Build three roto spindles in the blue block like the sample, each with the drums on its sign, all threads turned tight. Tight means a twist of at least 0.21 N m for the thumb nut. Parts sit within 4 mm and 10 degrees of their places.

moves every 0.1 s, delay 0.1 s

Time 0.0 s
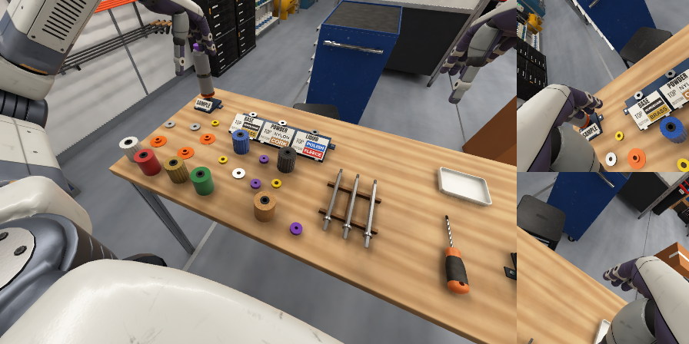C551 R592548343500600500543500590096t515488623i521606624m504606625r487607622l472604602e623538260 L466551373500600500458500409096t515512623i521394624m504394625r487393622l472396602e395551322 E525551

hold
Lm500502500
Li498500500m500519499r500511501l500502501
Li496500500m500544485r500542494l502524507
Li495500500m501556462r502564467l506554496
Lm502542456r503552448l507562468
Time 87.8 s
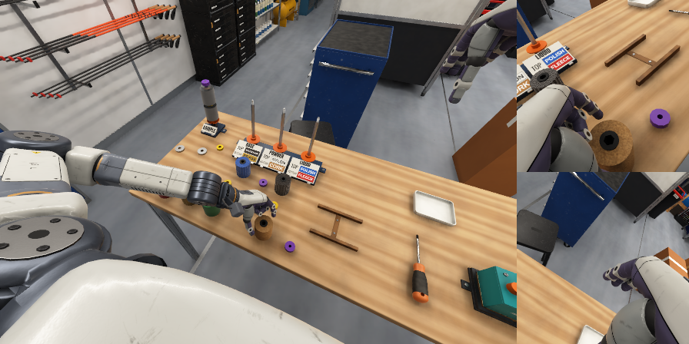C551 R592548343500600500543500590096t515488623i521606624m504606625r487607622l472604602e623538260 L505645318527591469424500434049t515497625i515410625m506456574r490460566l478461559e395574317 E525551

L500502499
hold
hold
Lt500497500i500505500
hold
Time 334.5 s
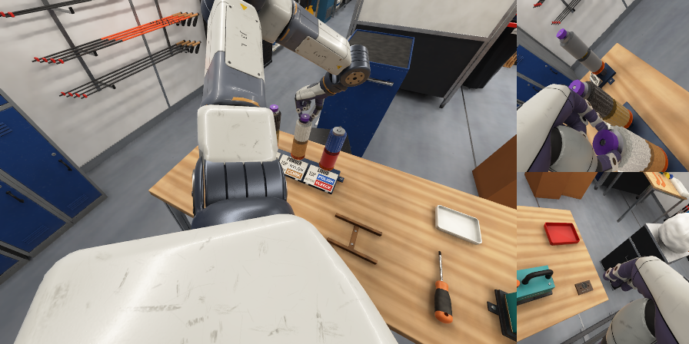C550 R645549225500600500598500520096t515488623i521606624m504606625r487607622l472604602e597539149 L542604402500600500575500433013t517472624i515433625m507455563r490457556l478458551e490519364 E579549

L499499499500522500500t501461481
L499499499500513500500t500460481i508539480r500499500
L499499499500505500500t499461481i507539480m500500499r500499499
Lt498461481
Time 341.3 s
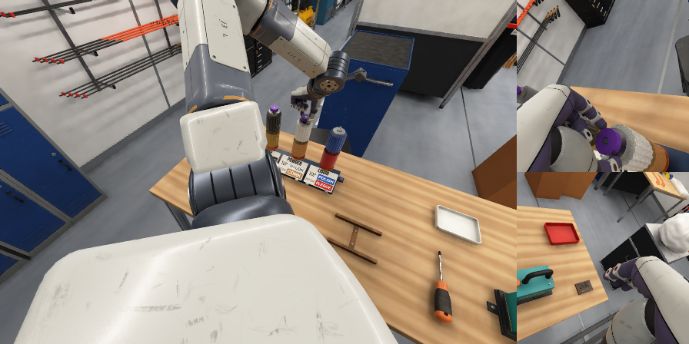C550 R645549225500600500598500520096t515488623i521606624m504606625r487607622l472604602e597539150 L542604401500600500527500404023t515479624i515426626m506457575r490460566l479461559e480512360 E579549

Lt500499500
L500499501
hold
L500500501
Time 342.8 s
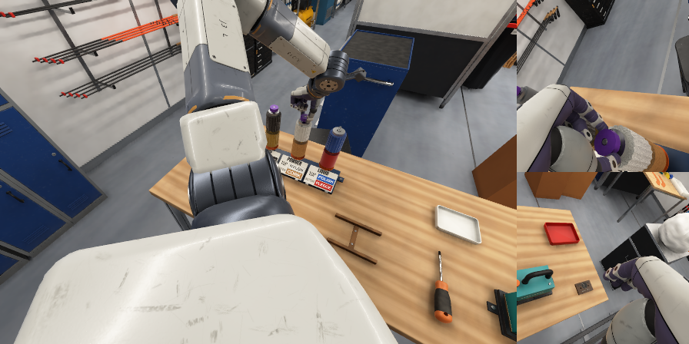C550 R645549225500600500598500520096t515488623i521606624m504606625r487607622l472604602e597539150 L542604402500600500527500404014t515474624i515434625m507457573r490460565l478461558e480512360 E579549

Li508539480m500500497r500500497l501499498
L500499500t503467486i505534485m500500497l501499498
Lt502474491i504527490m500500497r500500497l500500498
Lt501482495i503519494m500500497r500500497l500500498
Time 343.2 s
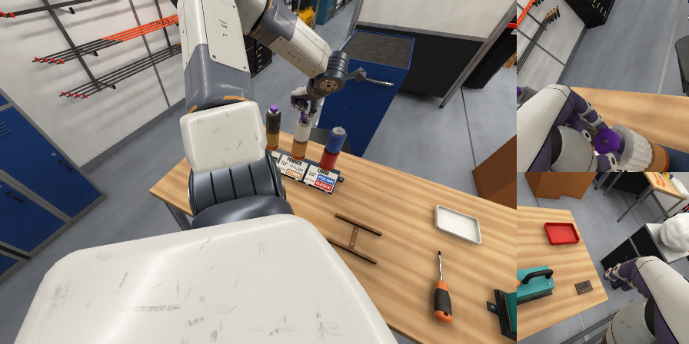C550 R645549225500600500598500520096t515488623i521606624m504606625r487607622l472604602e597539150 L542604402500600500527500404012t515473624i515434625m507457569r490460561l479460555e480512360 E579549

Lm500500497l500500498
L500500500500504500500m500500497r500499497l500499498
L500500500500511500500
L500499499500516500500m500499498l500499499
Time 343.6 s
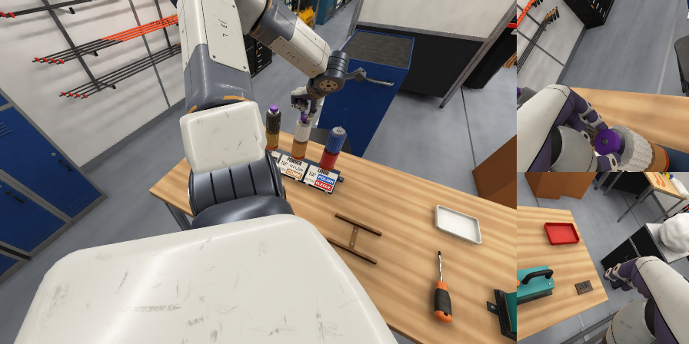C550 R645549225500600500598500520096t515488623i521606624m504606625r487607622l472604602e597539150 L542604402500600500526500403014t515473624i515434625m507456566r490460559l479460553e480512360 E579549

L499499500500517500500
L499500500500513500500t501480494m500499498r499499499l500499499
L500500500500507500500
hold
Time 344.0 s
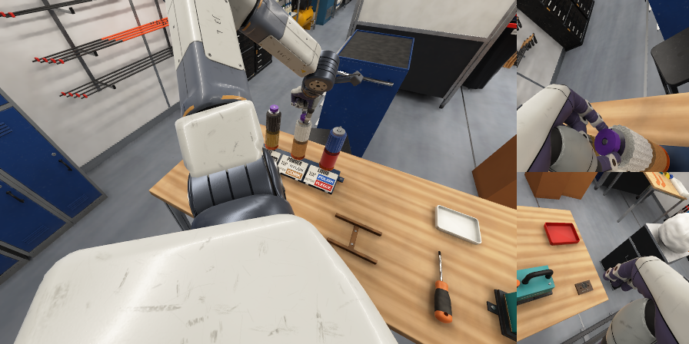C550 R645549225500600500598500520096t515488623i521606624m504606625r487607622l472604602e597539150 L542604402500600500503500400014t516473624i515434625m507455563r490459557l478459552e476509357 E579549

Lr500498499
hold
L500499500500504500500
L500499500500512500500
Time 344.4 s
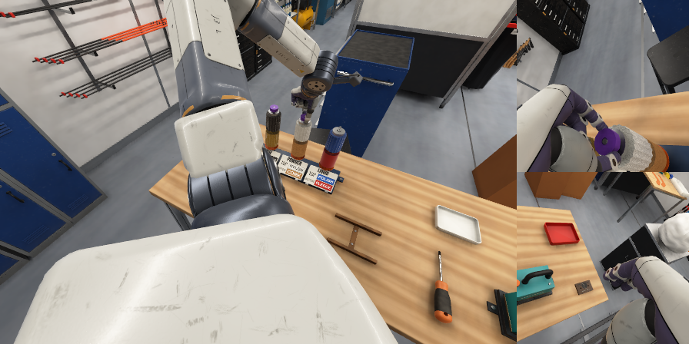C550 R645549225500600500598500520096t515488623i521606624m504606625r487607622l472604602e597539150 L542604402500600500500500400014t516473624i515433625m507455562r490457556l478458551e476509357 E579549

L500499500500518500500
L499499500500518500500
L500499500500514499500t498477492i504524492
Lt497473490i505528489
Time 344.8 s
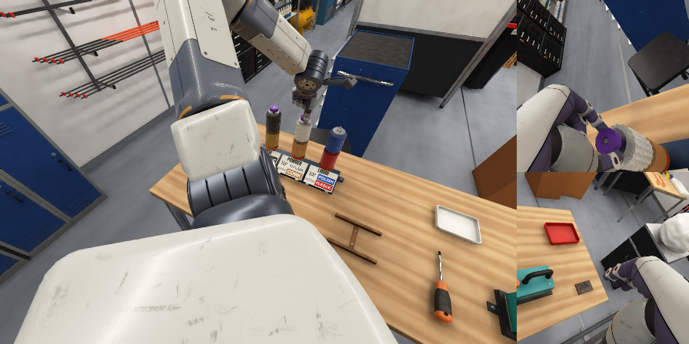C550 R645549225500600500598500520096t515488623i521606624m504606625r487607622l472604602e597539150 L542604402500600500477500403013t520473624i515434625m507455562r490457556l478458551e473507355 E579549

Lt496469488i506531487
Lt497465485i507535484
Lt497462482i507538480
L500500500500503500500t498460481i508539479
L500500500500508500500
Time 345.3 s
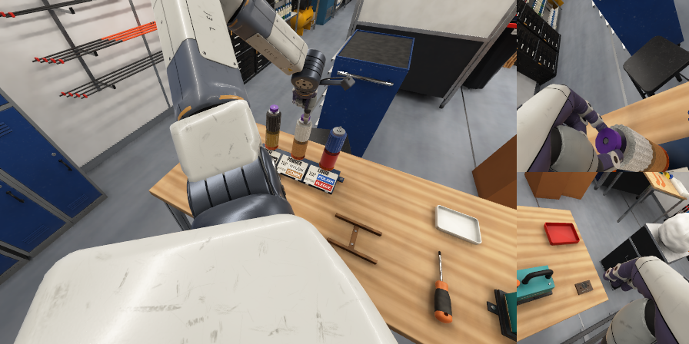C550 R645549225500600500598500520096t515488623i521606624m504606625r487607622l472604602e597539150 L542604402500600500474500403012t520472624i515435625m507455562r490457556l478458551e472507354 E579549

L500499500500509500500t497461481
hold
hold
L501499500500505500500
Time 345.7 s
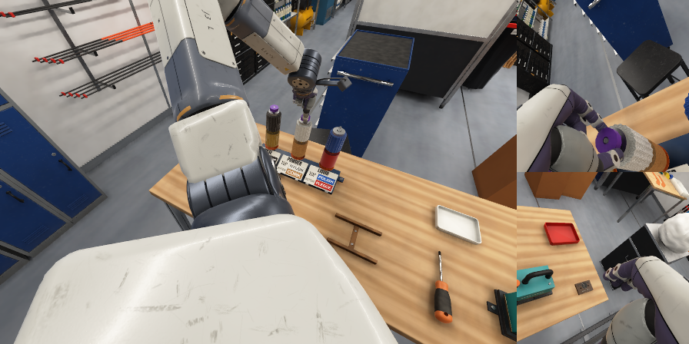C550 R645549225500600500598500520096t515488623i521606624m504606625r487607622l472604602e597539150 L542604402500600500466500406012t521471624i515434625m507455562r490457556l478458551e471506354 E579549

L501499500500509500500
L500499500500508500500t495462481i508540478
hold
hold
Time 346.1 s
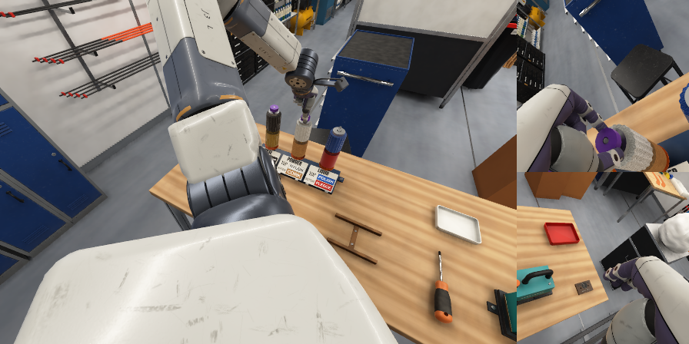C550 R645549225500600500598500520096t515488623i521606624m504606625r487607622l472604602e597539150 L542604402500600500459500409012t521471624i515434625m507455562r490457556l478458551e471505353 E579549

L501500500500506500500t493462481
L500499500500510500500
L500499500500508500500
hold
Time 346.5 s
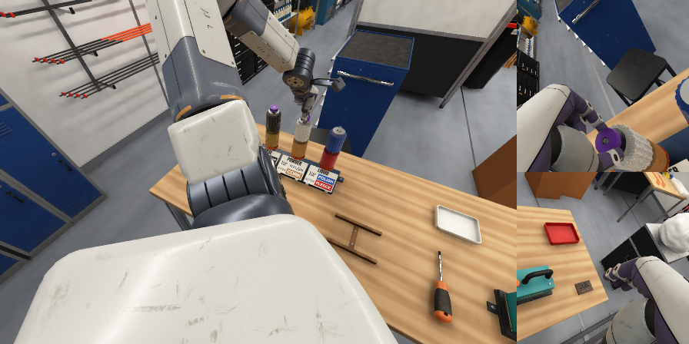C550 R645549225500600500598500520096t515488623i521606624m504606625r487607622l472604602e597539150 L542604402500600500453500412011t521471624i515434625m507455562r490457556l478458551e471505353 E579549

hold
L500500500500506500500t492462481i508541478
L500500500500510500500
L500499500500508500500
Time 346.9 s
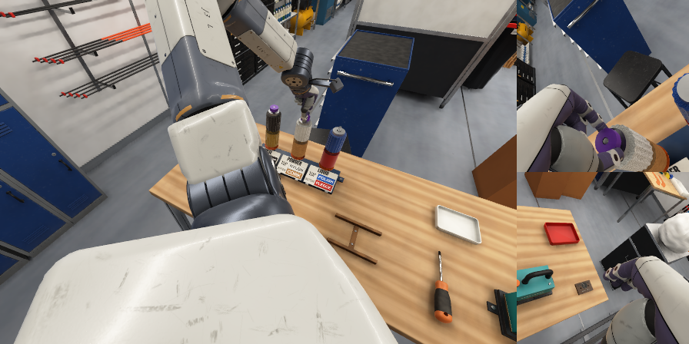C550 R645549225500600500598500520096t515488623i521606624m504606625r487607622l472604602e597539150 L542604402500600500447500415011t521471624i515434625m507455562r490457556l478458551e471504352 E579549

Lt490462481
hold
hold
L500500500500506500500
L500500500499510500500
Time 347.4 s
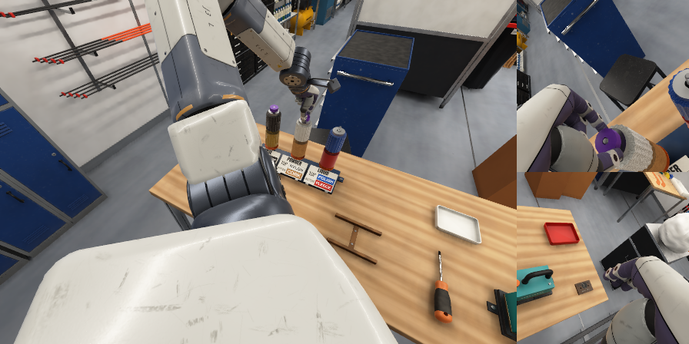C550 R645549225500600500598500520096t515488623i521606624m504606625r487607622l472604602e597539150 L542604402500600500443500418012t520471624i515434625m507455562r490457556l478458551e471504352 E579549

L500500500499508500500
L500500500t489462481i507541477
hold
hold
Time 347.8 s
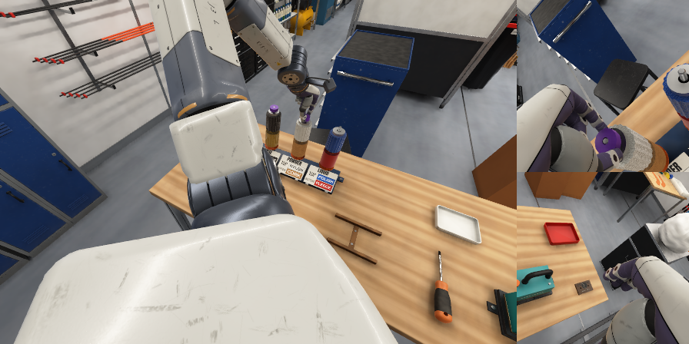C550 R645549225500600500598500520096t515488623i521606624m504606625r487607622l472604602e597539150 L542604402500600500436500423012t520471624i515434625m507455562r490457556l478458551e473501351 E579549

L500500500500500500500t496470488i506533485
L500500500500499500500t496489497i502512497
L500500500500499500500t500501500i500499500
Lt499503500i500496500
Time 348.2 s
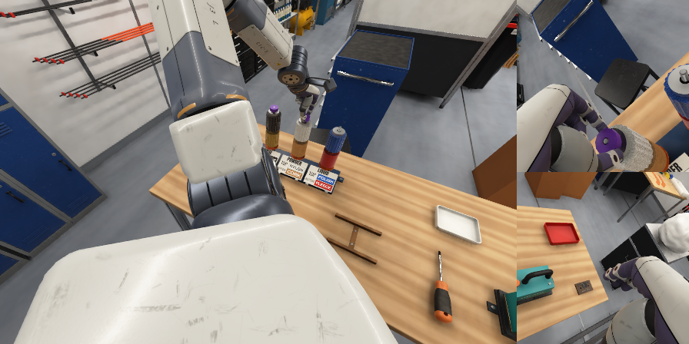C550 R645549225500600500598500520096t515488623i521606624m504606625r487607622l472604602e597539150 L542604402500600500438500422013t521472624i515434625m507455562r490457556l478458551e473502351 E579549

Lt498504500i500495500
hold
Li500499500
Lt498502500i500501500m500501504r500501502l500501501
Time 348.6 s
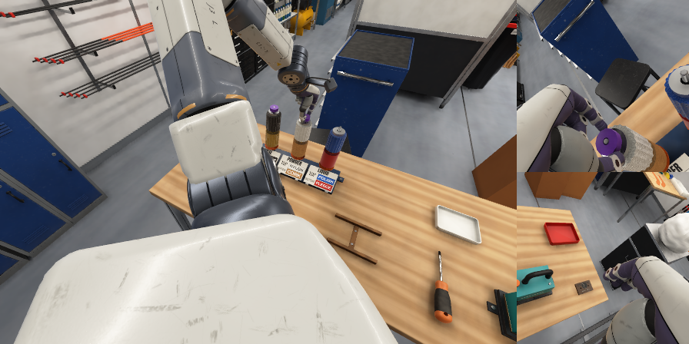C550 R645549225500600500598500520096t515488623i521606624m504606625r487607622l472604602e597539150 L542604402500600500438500422019t520477624i515429625m507455562r490457556l478458551e473502351 E579549

Lt497501500i500501500m500502507r500502506l501502505
L500501499t497500500m500502508r500502504l500501504
Lt497499500m500500506r500503504l500501503
Lm500500503r500502504l501502503
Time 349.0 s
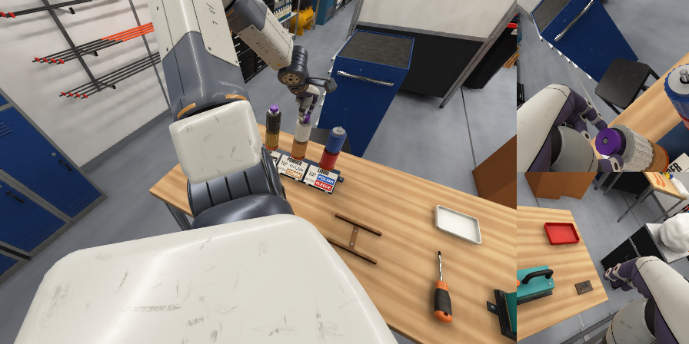C550 R645549225500600500598500520096t515488623i521606624m504606625r487607622l472604602e597539150 L542604402500600500438500422019t517477624i515430625m507458570r490459560l478460555e473502351 E579549

Lm500500502
Lm499500502l501501503
Lt500497500i501504500m499499502r500499503l500499502
L500499500t501484496i502517496m500499500r500499500l500499500
Lt500494499i501506499m500499501r500499501l500499501
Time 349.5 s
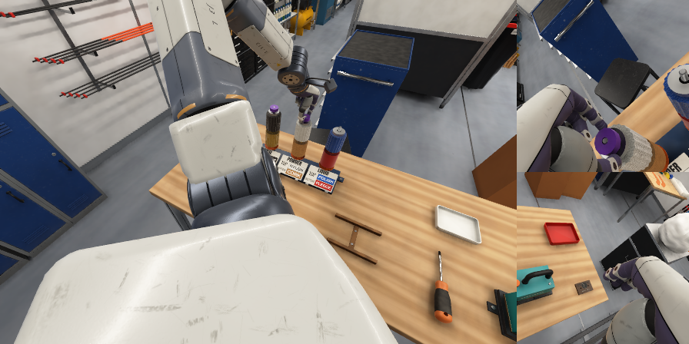C550 R645549225500600500598500520096t515488623i521606624m504606625r487607622l472604602e597539150 L542604402500600500438500422018t515476624i515430625m506457573r490461565l479462558e473502351 E579549

L500499500500498500500t502480494i503520493m500500499r500499498l500499499
L500499500500494500500t503467487i506533486m500500497r500500497l501500497
L500499500500491500500t503465486i505534485r500500497l501500497
L500499499500489500500m500500497r500500497l501499498
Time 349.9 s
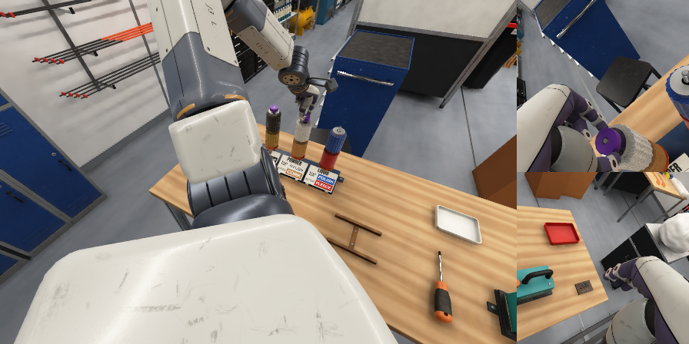C550 R645549225500600500598500520096t515488623i521606624m504606625r487607622l472604602e597539150 L542604402500600500441499419013t516473624i515433625m506457572r490459564l479460558e472503351 E579549

L500499499500489500500t503468487i505530487m500500497r500500497l500499498
L500499499500492500500t503471489i503528489m500500497l500500498
Lt504475492i502524491m500500497r500500497l500500498
Lt504478493i499522492m500500497l500499498
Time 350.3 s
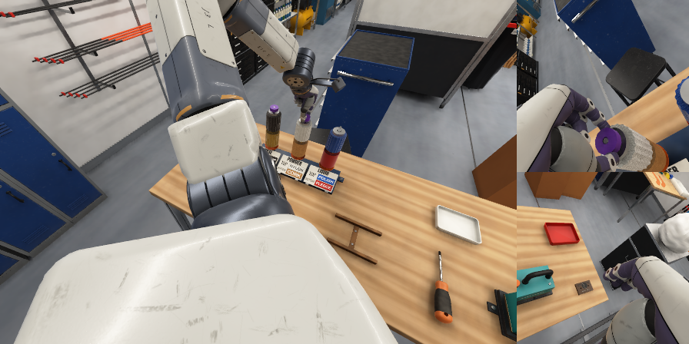C550 R645549225500600500598500520096t515488623i521606624m504606625r487607622l472604602e597539150 L542604401500600499453499412013t514473624i518434625m506457568r490460560l479460555e471505352 E579549

Lt503479494i497521493m500500497r500499498l500499498
Lt504480494i499519493r500499498l500499498
L500499500t505482495i502517495m500499498
Lt504486497i502513497r499499499l500499499
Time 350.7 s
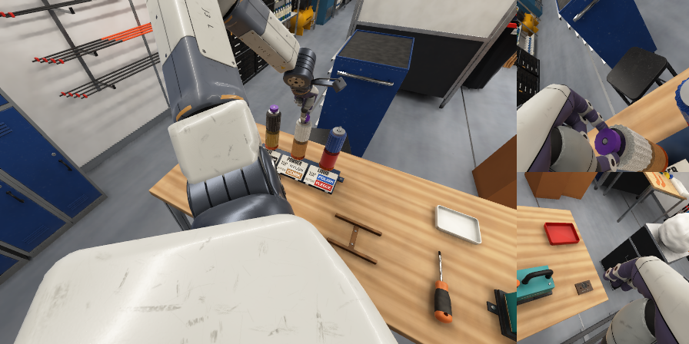C550 R645549225500600500598500520096t515488623i521606624m504606625r487607622l472604602e597539150 L542604401500600499454499411013t514473624i515434625m506457564r490459557l478459552e471505353 E579549

L500499500501497500500i502512497
L500499500501493500500t502485496i502513496m500499499r499499499
L500500500500493500500t501487496i501513496r500498499
Lt501488497i501512497
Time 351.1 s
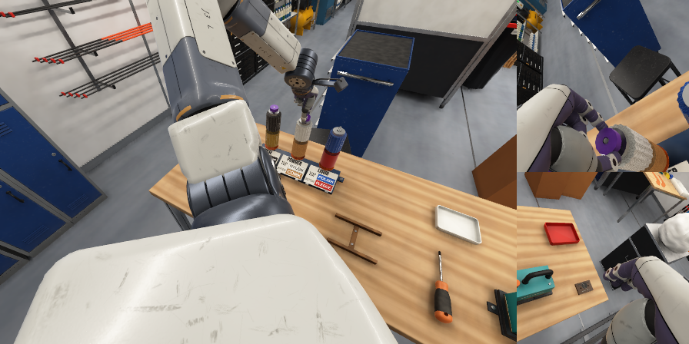C550 R645549225500600500598500520096t515488623i521606624m504606625r487607622l472604602e597539150 L542604401500600500458500409014t516473624i515433625m506455563r490458556l478458551e471505353 E579549

Lt502486496i502514496
Lt502481495i503518495
Lt502481494
Lt502479494i503520494
L500499500t502480494i503519494
hold
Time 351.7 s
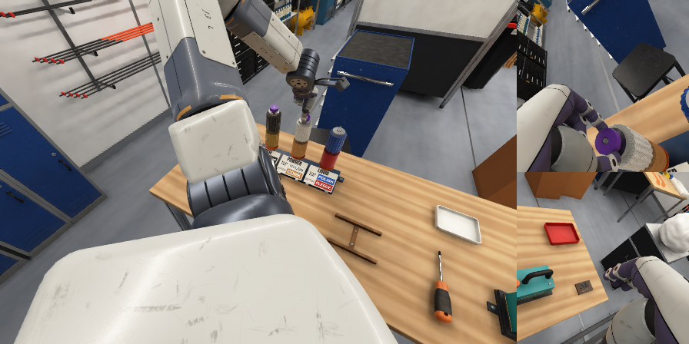C550 R645549225500600500598500520096t515488623i521606624m504606625r487607622l472604602e597539150 L542604402500600500461500408014t516473624i515433625m506455562r490457556l478458551e471506353 E579549

Lt502482495i502518495
L500498500
hold
Lt501484496i502516496
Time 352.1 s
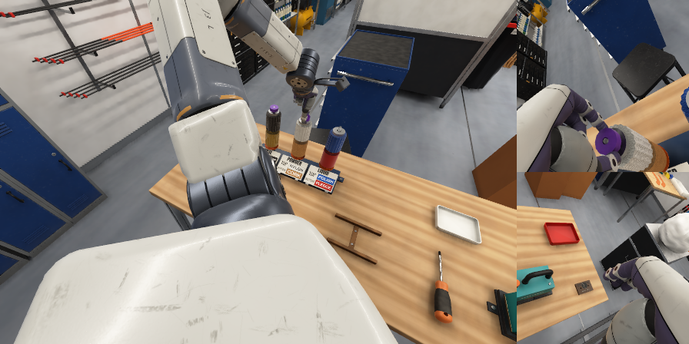C550 R645549225500600500598500520096t515488623i521606624m504606625r487607622l472604602e597539150 L542604402500600500461500408014t516473624i515433625m506455562r490457556l478458551e471505353 E579549

Lt501490497i502510497
L500499499500499500500t500497499i500502499
L500499499500497500500t500501500i500499500
L500499500500494500500t500503500i500497500
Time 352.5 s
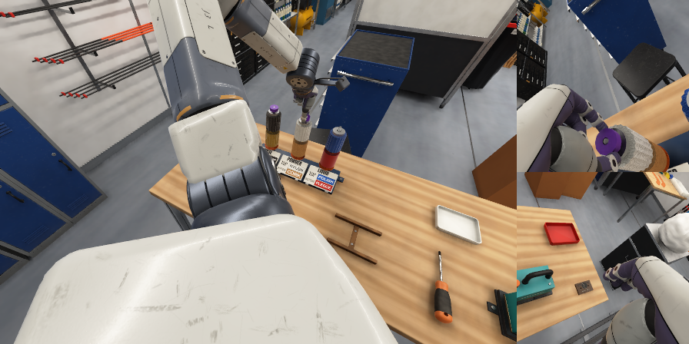C550 R645549225500600500598500520096t515488623i521606624m504606625r487607622l472604602e597539150 L542604402500600500461500408015t516474624i515433625m506455562r490457556l478458551e471505353 E579549

L500499500500488500500t500506500i500494500m500500501r500501501l500500501
L500500500500475500500t500511500i500489500m500501505r500502504l501502503
L500501500500462500500t500508500i500492500m500502507r500501503l501503504
L501501500500455500500m500502507r500502506l500501504
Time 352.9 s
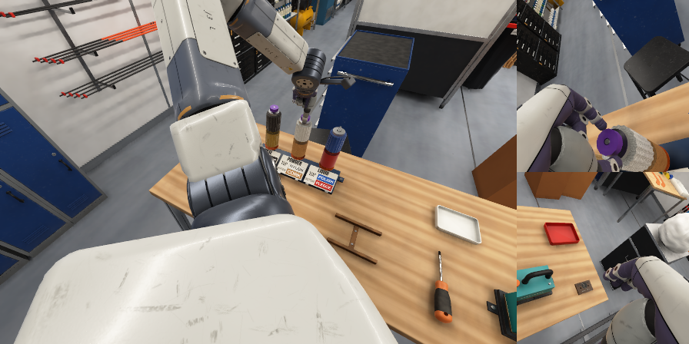C550 R645549225500600500598500520096t515488623i521606624m504606625r487607622l472604602e597539150 L542603402500600500481500402025t515480624i515426625m506455564r490458557l478458552e473507355 E579549

L501501500500451500500m500500506r500501504l500501502
L500501500500450501500m500500505r500500504l500500502
L500501500499449501500r500500503
L500501500499449500500l500500502e529525514
